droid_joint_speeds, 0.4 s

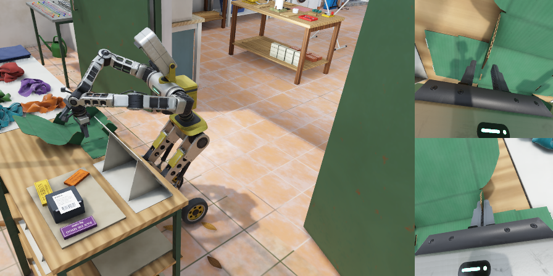R joints 115 35 -123 94 -116 45 70, 629 -169 67, 73 7 -68, 10 -100 0, 2. L joints 108 3 -115 42 -57 92 40, 564 70 70, -9 0 -100, 10 -99 0, 34. Torso joints 258. Base. Camera 919 1727 1114, -47 -69 -55, -84 54 6

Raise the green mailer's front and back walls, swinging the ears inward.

[-0.20, 0.25, 0.07, 0.47, -1.28, 0.16, 0.88, 1.00, 0.02, 0.00, -0.07, 0.05, -0.20, -0.34, 0.03, 0.69, 0.001, 0.000, 0.000, 0.000]
